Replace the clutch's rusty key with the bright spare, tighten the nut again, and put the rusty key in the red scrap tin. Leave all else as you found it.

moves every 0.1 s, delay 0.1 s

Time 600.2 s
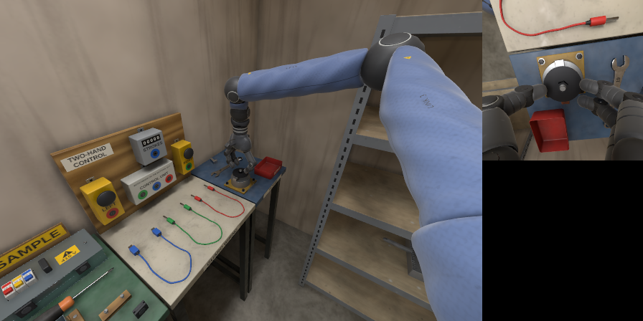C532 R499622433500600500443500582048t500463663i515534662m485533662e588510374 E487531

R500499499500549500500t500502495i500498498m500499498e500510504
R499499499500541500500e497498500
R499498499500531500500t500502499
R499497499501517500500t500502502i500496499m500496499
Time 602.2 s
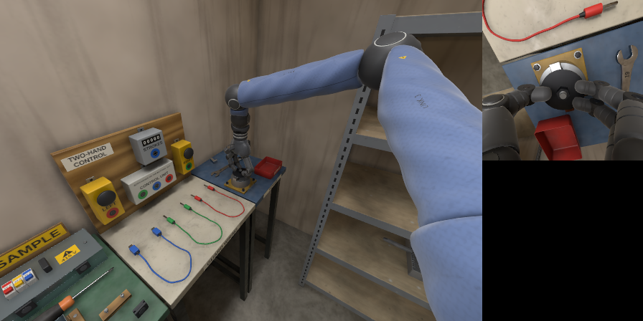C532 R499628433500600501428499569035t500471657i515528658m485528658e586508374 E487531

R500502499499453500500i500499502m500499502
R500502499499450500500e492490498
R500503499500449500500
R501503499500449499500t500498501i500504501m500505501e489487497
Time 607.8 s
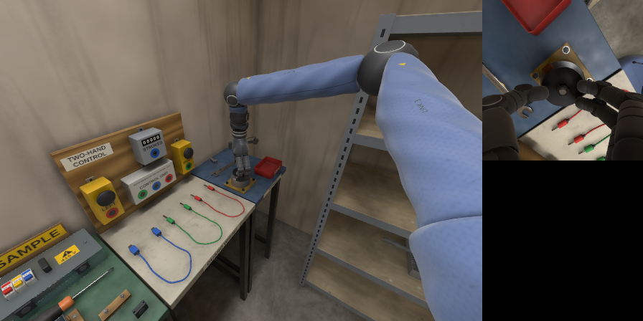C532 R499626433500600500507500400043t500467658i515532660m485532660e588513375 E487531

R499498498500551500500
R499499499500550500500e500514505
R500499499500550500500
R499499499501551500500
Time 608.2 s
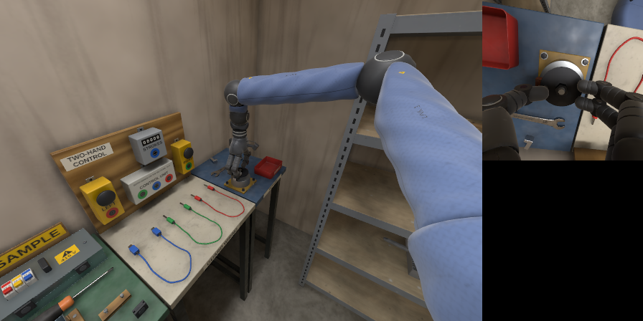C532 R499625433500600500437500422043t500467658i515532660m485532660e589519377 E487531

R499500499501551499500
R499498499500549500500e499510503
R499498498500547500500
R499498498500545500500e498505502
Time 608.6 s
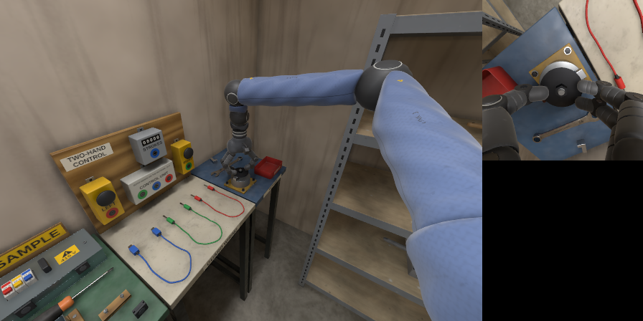C532 R499625433500600500401500484043t500467658i515532660m485532660e590523378 E487531

R499499499500545500500
R499498499501545500500e499499500
R500499498501545500500e497494499
R499498498500547500500
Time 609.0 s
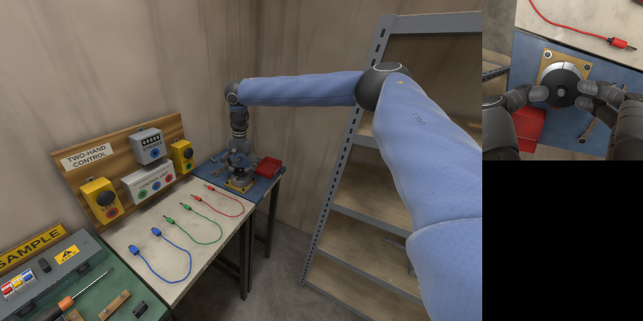C532 R499625433500600500412500548043t500467658i515532660m485532660e590522377 E487531

R499499499500549500500e499509503
R500499500500548500500e499506502
R500498499500546500500e496495500
R499499498501543500500
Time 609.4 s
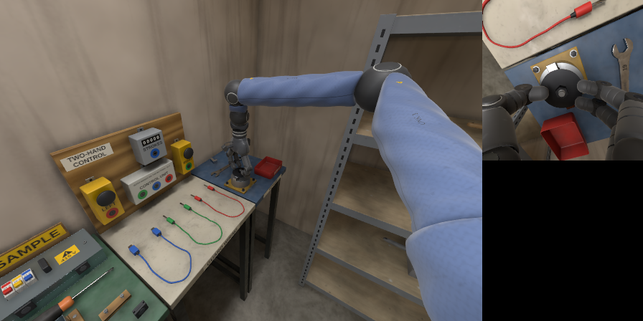C532 R499626433500600500464500593043t500467658i515532660m485532660e590522377 E487531

R498500497501537500500
R499504497500528500500
R500505499500515500500
R500504499500501500500
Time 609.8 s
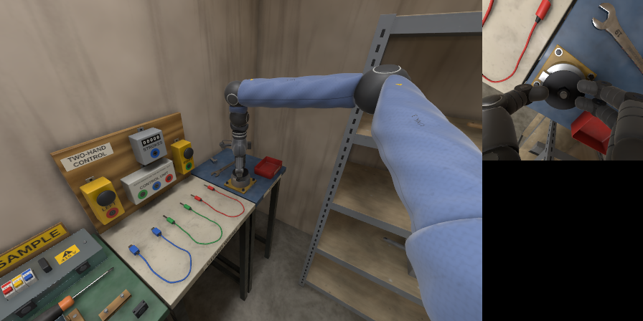C532 R499627433500600500505500600042t500467658i515531659m485532659e591525378 E487531

R500503498500486500500i500501501
R500503498500473500500t500500501m500501501
R500503498499460499500
R500503499499452499500i500501502m500501502
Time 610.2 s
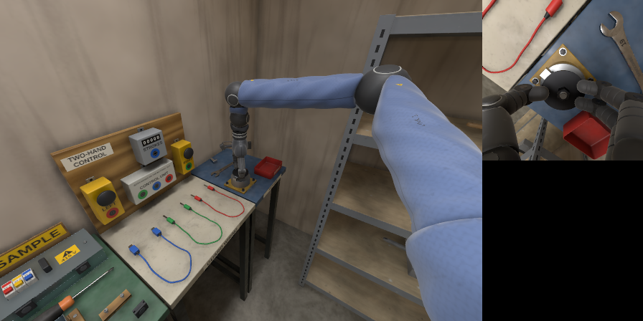C532 R499627433500600500471500596042t500467658i515531659m485531659e590524378 E487531

R500503499499449500500e496493499
R500503499500448500500i500502502m500502502
R500503499500448500500m500503502
R500503499500448500500t500499501i500502502m500504502e494491499
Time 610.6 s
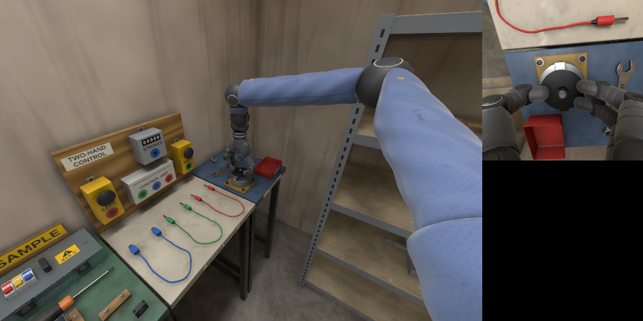C532 R499627433500600500414499551041t500467658i515531659m485530659e590520377 E487531

R499503499500448499500
R499503499500448499500i500503503
R500503499499448499500m500505503e493491499
R500503500499448500500
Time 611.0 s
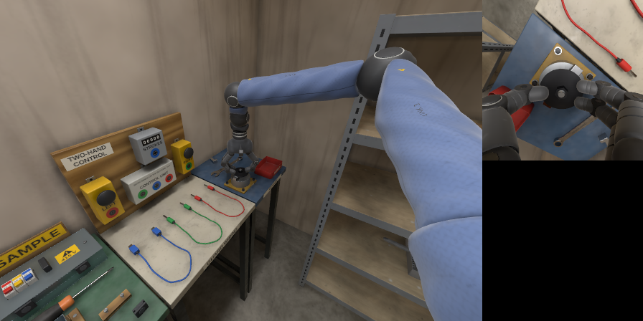C532 R499627433500600500402500479042t500466659i515531659m485531659e588514376 E487531

R500504499500448500500e493489498
R500504499500448499500i500503503e492489498
R500504499500448499500m500505502e490489498
R499504499500449499500e491489498
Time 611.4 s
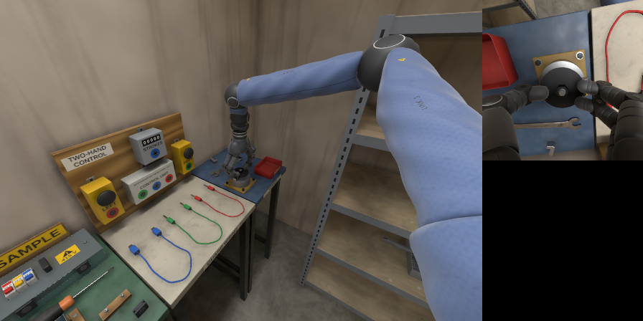C532 R499627434500600499442499418043t500466659i515532660m485531660e585508375 E487531

R500504499501449500500e490489498
R500504499500448500500i500502502
R500504499501448500500i500501502m500504502
R500504499501448500500e490488497
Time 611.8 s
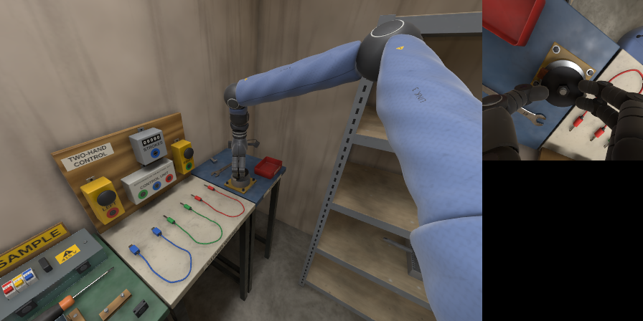C532 R499626434500600499512499401045t500466659i515535660m485533660e582502373 E487531

R501504499501447500500e489486496
R500504499501446500500i500499502m500502502e489487496
R500504499501446500500i500498502e489487495
R500504499501446500500m500501502e489487495
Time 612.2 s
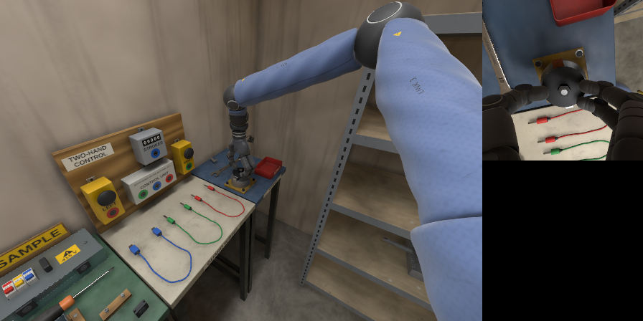C532 R499626434501600499577499437046t500466659i515534660m485535660e577494370 E487531

R500504499500446501500m500500502e489487495
R500504500500446501500i500497501
R500504500500446501500m500499501
R499504499500446501500m500498501
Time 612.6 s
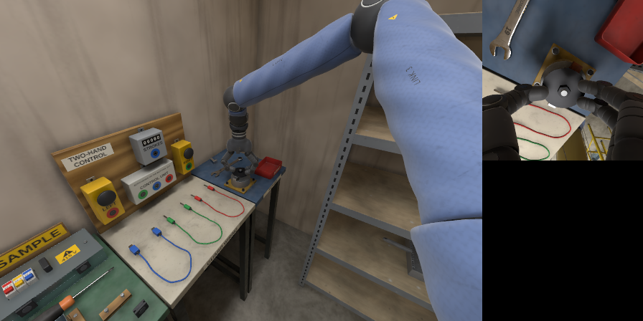C531 R499627434501600500600499499044t500466659i515532661m485534661e572489368 E487531

R500504498500446501500
R500504498500447501500m500499501e490493496
R500504498499449501500i500500501m500499501e495500500
R500504499499455500500i500501501e504509505
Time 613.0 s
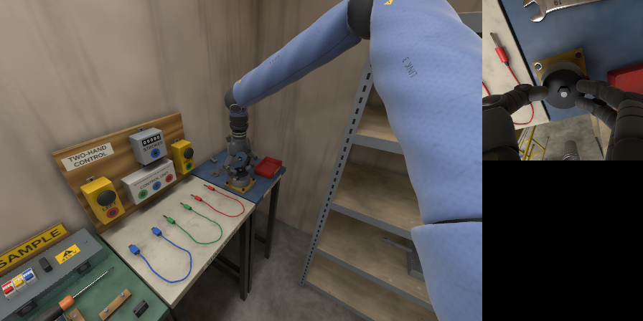C532 R499626433500600500567499575043t500466659i515531660m485532660e567482364 E487531

R500504499499463500500e514518510
R500504498499475500500i500502501e514519510
hold
hold
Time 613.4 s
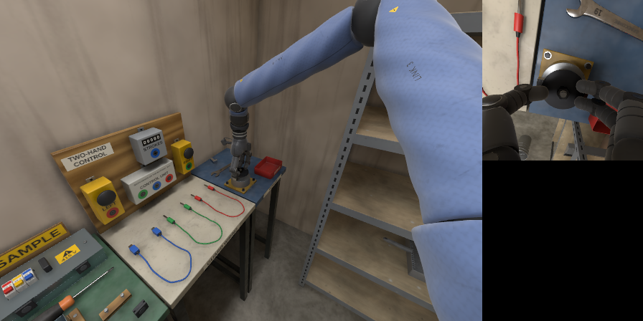C532 R499626433500600500536500593042t500466659i515530660m485531660e571486366 E487531

R499503498500501500500i500503501m500502501
R499499499500511500500i500503502e509513507
R500495500500523500500t500500501
R501494500500537500500i500503501m500501501
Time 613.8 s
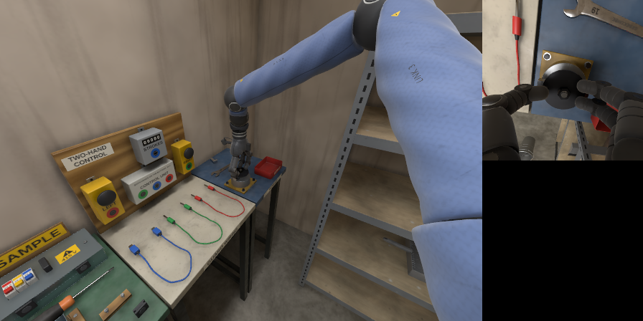C532 R499626433500600500551499586044t500466659i515533661m485532661e574489367 E487531

R499496499500547500500t500501500i500501500m500500499
R499497498500552500500t500500499i500499499
R499498498500552500500
R499499499501552500500e508518507
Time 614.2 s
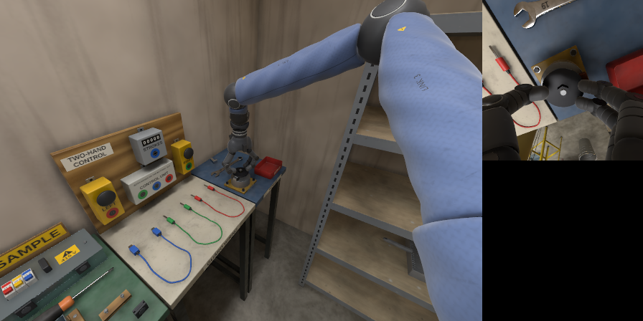C532 R499625433500600500595500531044t500467659i515533661m485532660e580496370 E487531

R499500499501551500500
R498499498500550500500
R499498499500550500500
R500499499500551500500
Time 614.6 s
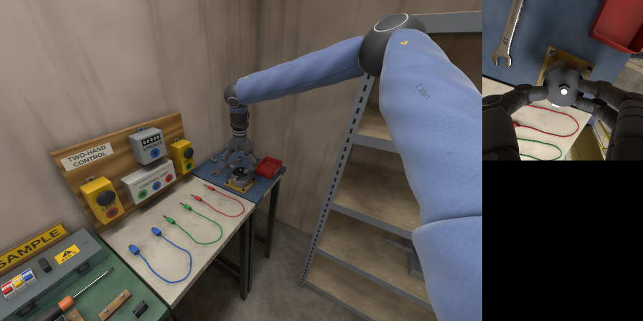C532 R499625433500600500591500457044t500466658i515533661m485532660e584503372 E487531

R500499499500550499500e504516506
R499500498500550499500
R498498499501550500500
R499499498501550500500e504516505
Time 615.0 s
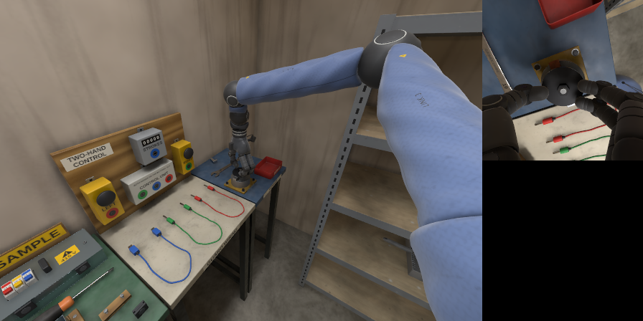C532 R499625433500600500538500407044t500466658i515533661m485532660e587510374 E487531

R500499499500550500500
R499499499500550500500
R499499499500551500500e501515505
R499498499500551499500
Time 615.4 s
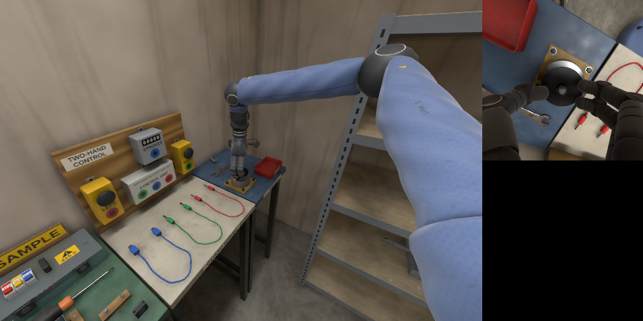C532 R499625433500600500465500406044t500466658i515533661m485532660e588515376 E487531

R499499498500550499500
R499499498501550500500e502514504
R500499499501550500500
R499499499500550500500
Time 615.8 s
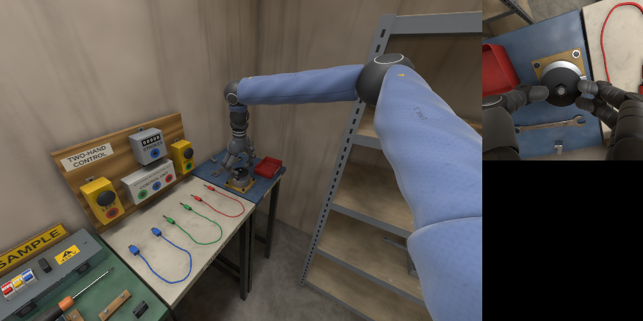C532 R499625433500600500411500455044t500466658i515533661m485532660e590520377 E487531

R499499498500550500500e501513503
R499499498500549500500
R499498499501547500500e499504501
R499498499501546499500
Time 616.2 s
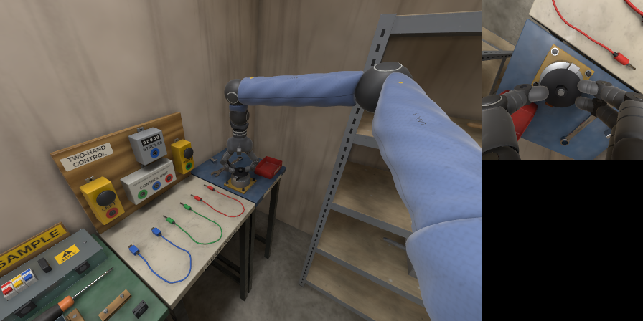C532 R499625433500600500403500525044t500466658i515533661m485532660e590523378 E487531

R499497498500545500500e496495500
R499499498500544500500e498494499
R500498499501545500500
R499500499500547500500e500511503
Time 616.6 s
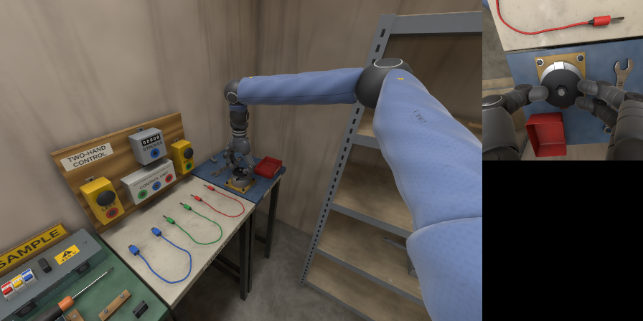C532 R499625433500600500439500579044t500466658i515533661m485532660e590522378 E487531

R500499499500548500500
R499500498501543500500
R499502497501535500500
R499505498500522500500
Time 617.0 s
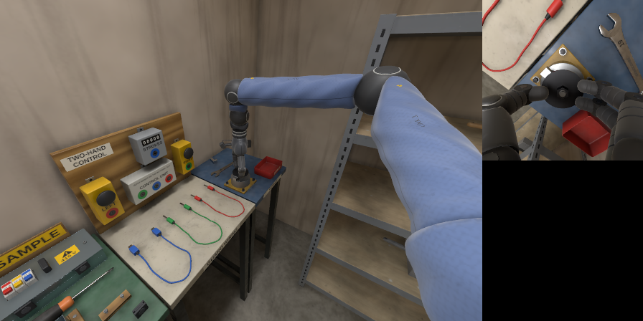C532 R499626433500600500497500600044t500466658i515533661m485532660e591527378 E487531

R499505499500509500500
R500505498500493500500
R501505498500480500500m500500501
R501504499499466499500t500500501e496496500
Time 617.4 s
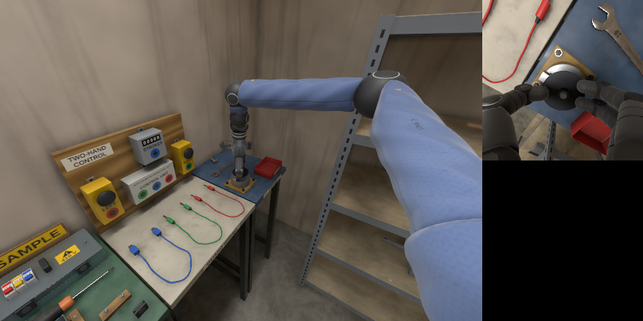C532 R499627433499600501497499600043t500467658i515531659m485532659e591528379 E487531

R501504499499455499500e496492499
R500504499499450499500i500502502m500501502e496493499
R500504499499448500500e497494499
R500504499499448500500e496493499
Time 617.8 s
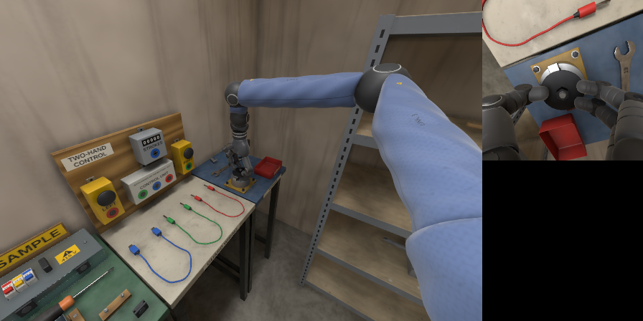C532 R499627433500600500431500573041t500467658i515531659m485530659e590523378 E487531

R500504499500448500500t500500502i500503503m500503503e496493499
R500504499500448499500t500499502m500504503e496493499
R500504499500448499500e495492499
R499505500500448499500i500504503m500505503e494492499
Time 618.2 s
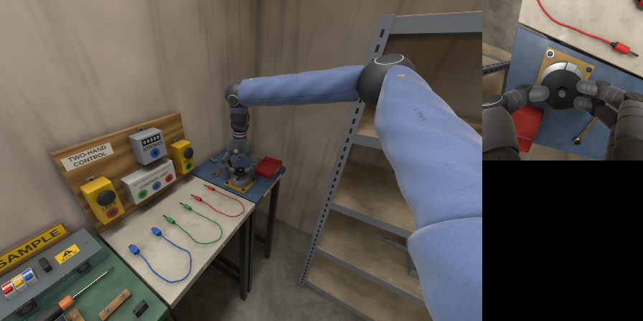C532 R499626434500600500400500507041t500467659i515531659m485530659e589518377 E487531

R499505500499448500500e494492499
R500505499499448500500m500506503e493491499
R500505499500448499500
R499505499500448499500m500506503
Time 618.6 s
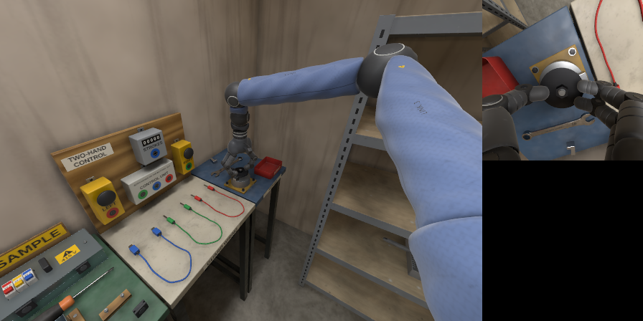C532 R499626434500600500422500438041t500467659i515532660m485530660e587512376 E487531

R499505499500448500500t500498501m500507503e491491499
R500505499500448500500e492489498
R500505499500448500500e492488497
R500505499501448499500
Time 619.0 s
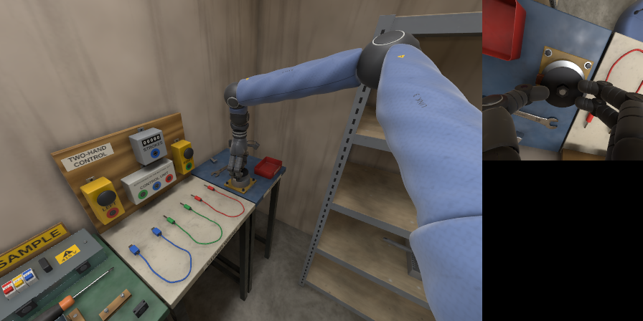C532 R499626434499600499485499401044t500467659i515534660m485532660e584506374 E487531

R500505499501448499500t500498501
R500505499500448500500
R500505499500447500500i500500502e491488496
R500505499501446500500i500499502e490485495
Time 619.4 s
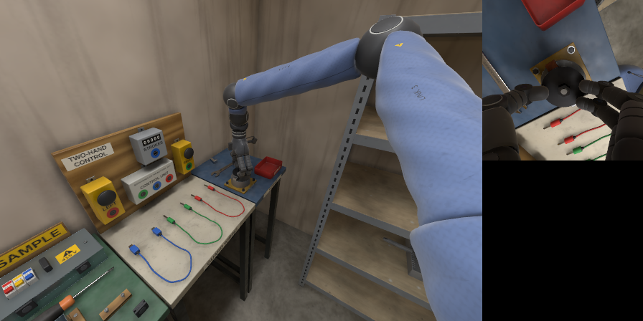C532 R499626434500600499556499417045t500466659i515535660m485534660e580500372 E487531

R500505499501446500500i500498502e490486495
R501505499500446501500e491488496
R501505499500446501500i500497502m500502502e490487495
R500505499500446501500
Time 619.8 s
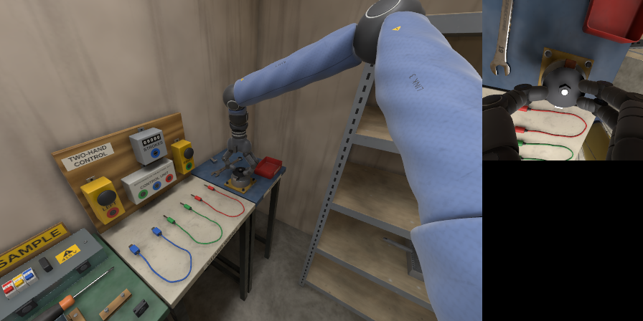C531 R499626434501600500598499480045t500466659i515533660m485534660e575492369 E487531

R500505499500446501500m500501502
R500505499500445501500
R500505499500446501500m500500502
R500505499500449500500i500501501
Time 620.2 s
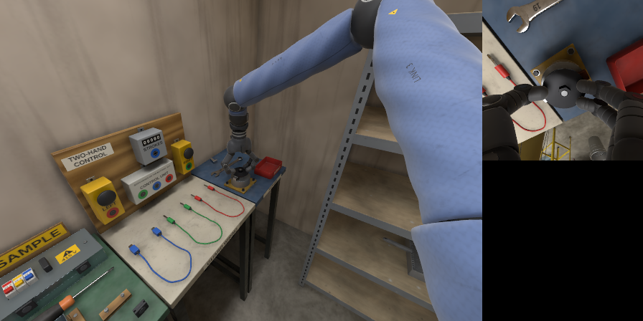C531 R499626434500600500584499555044t500465659i515531660m485534660e570485366 E487531

R500505499499452500500e490496499
R500505499499459500500t500500501e504509505
R500505499499468501500t500501500i500502501m500501501e514519510
R500505499499482501500e511516508
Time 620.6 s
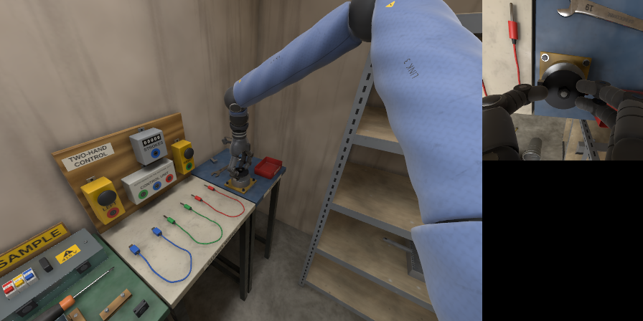C531 R499626433500600501540499592043t500465659i515530660m485532660e570485366 E487531

R500505499i500503501e503510506
Rt500501501e499507504
Ri500504502
R499503499500501500500i500504502e502509505
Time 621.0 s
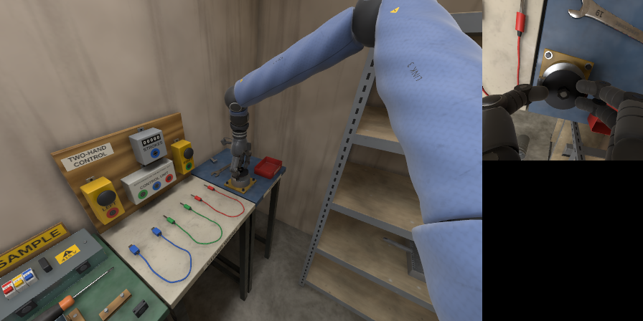C532 R499626433500600500535500594042t500467658i515531660m485532660e571486366 E487531

R500498500500512500500i500504502m500502502e508513507
R500494500500525500500i500504502
R500494499500538500500
R499496498500547500500i500500499m500499500
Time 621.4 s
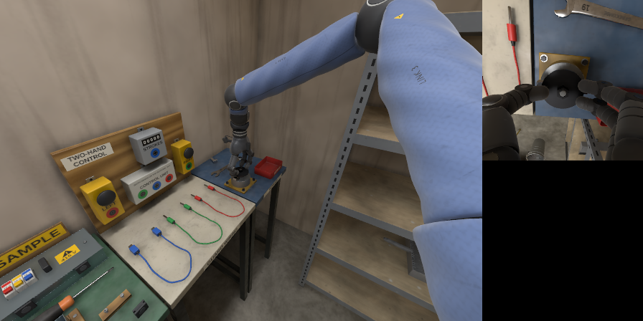C532 R499625433500600500564500577045t500467659i515534661m485534661e576490367 E487531

R499498498500552500500i500498499m500498499
R499499499500553500500t500500499
R499499499500552500500m500499499
R499499499500551500500e507517507
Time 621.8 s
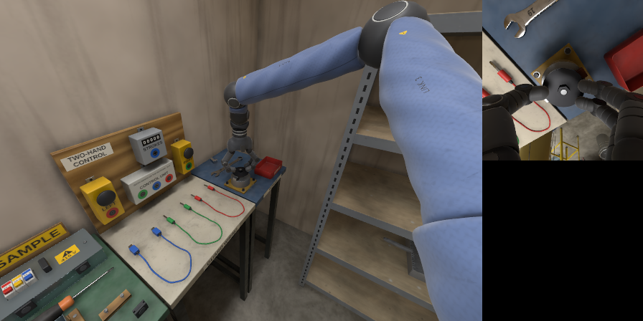C532 R499625433500600500599500510043t500467659i515533661m485532661e581498371 E487531

R499499498501550499500
R499498498501550499500
R499499498500551500500
R500499500500551500500
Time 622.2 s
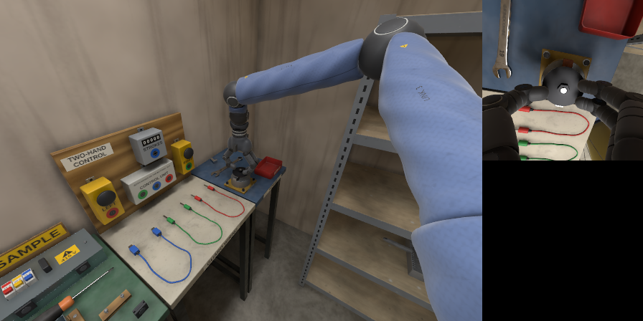C532 R499625433500600500580500440043t500467658i515533661m485532660e585505373 E487531

R499500499500550500500e503517506
R499499499501550500500
R499498498501550499500
R499499498500550500500e502515505
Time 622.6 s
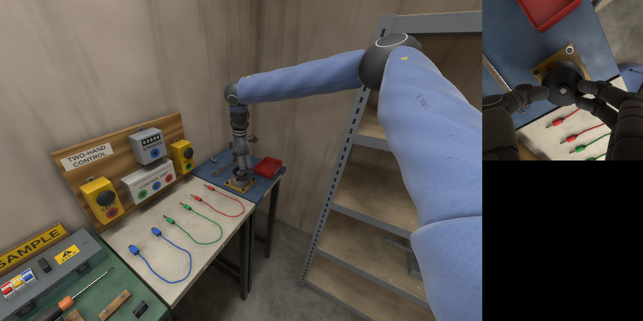C532 R499625433500600500518500402043t500467658i515533661m485532660e587511375 E487531

R499499499500550500500
R499499499500550500500
R499499499500550500500e502514504
R500499499500551499500
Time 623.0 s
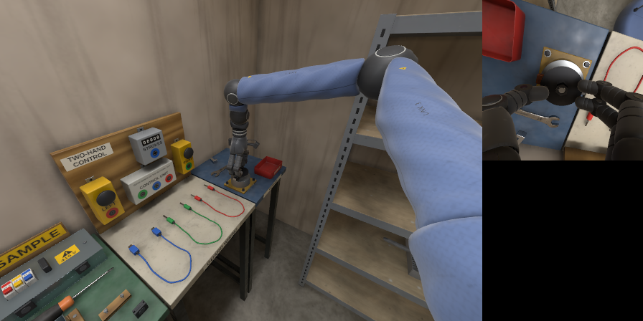C532 R499625433500600500447500415043t500467658i515533661m485532660e589516376 E487531

R499498499501551499500
R499499498501550500500
R499499498500550500500e502513503
R500498498500550500500
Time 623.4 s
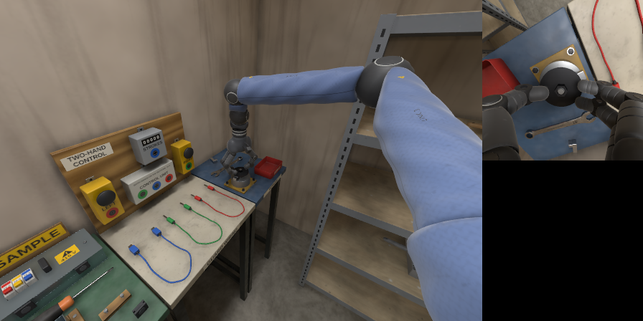C532 R499625433500600500404500474043t500467658i515533661m485532660e590521377 E487531

R498498499500549500500e499509503
R499499499500547500500e498504502
R499499499501545500500
R499499498501545500500e499496499
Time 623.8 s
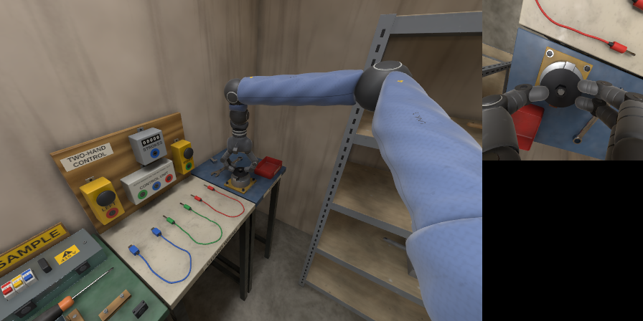C532 R499625433500600500409500542043t500467658i515533661m485532660e590523378 E487531

R500499498500545500500e497494499
R499497499500545500500
R499499499500547500500
R500499499500548500500e502513503
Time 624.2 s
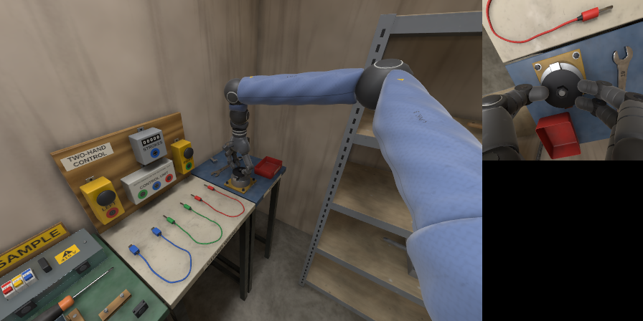C532 R499625433500600500455500590043t500467658i515533661m485532660e590523378 E487531

R500501498501543499500
R499502497501534499500
R499506497500520500500
R499506499
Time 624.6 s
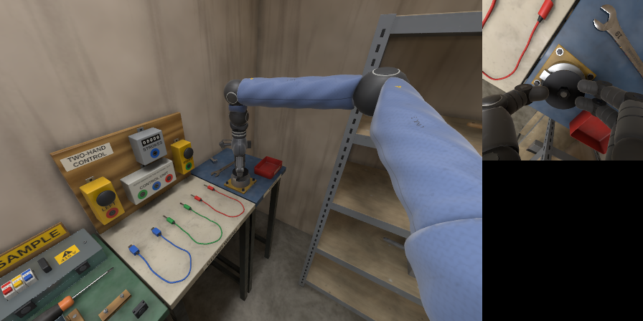C532 R499626433500600500504500600043t500467658i515532660m485532660e591527379 E487531

R500506499500492500500
R501505498500478500500
R501505499499465500500e498498500
R501505499499455499500t500499501e497493499
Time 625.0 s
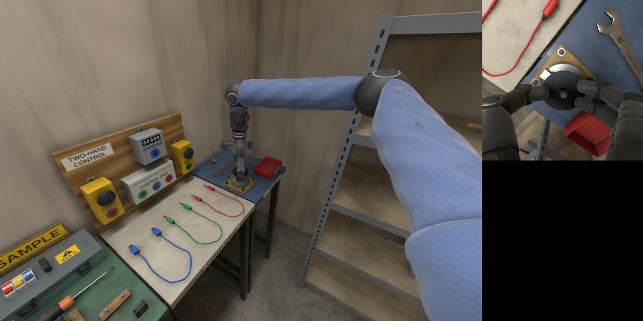C532 R499626433500600501477499597042t500467658i515531659m485531659e591526379 E487531

R500505499499449499500e496493499
R500504499499448499500t500499502i500502502m500503502e496493499
R500504499499448500500i500503503e497494499
R500504499500448500500m500504503e496492499
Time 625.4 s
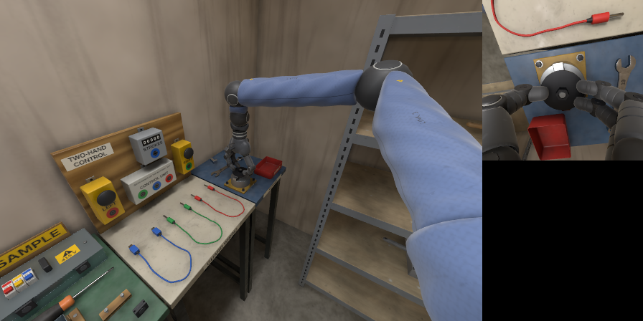C532 R499626433500600500418500557041t500466658i515530659m485530659e590521378 E487531

R500505499500448500500
R500505500500448499500t500499502i500504503m500504503
R500505500500448499500i500504503m500505503e493491499
R499505500499448500500i500504503e493491499
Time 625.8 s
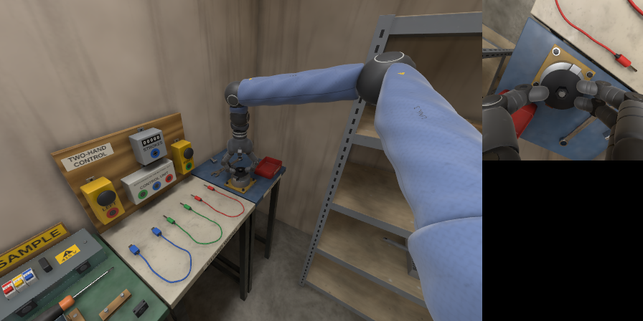C532 R499626434500600500401500487041t500467658i515531659m485530659e588516377 E487531

R499505500499448500500t500499502e494490498
R499505500500448500500i500504503m500506503
R500505499500448499500i500504503m500506503
R499505499500448499500
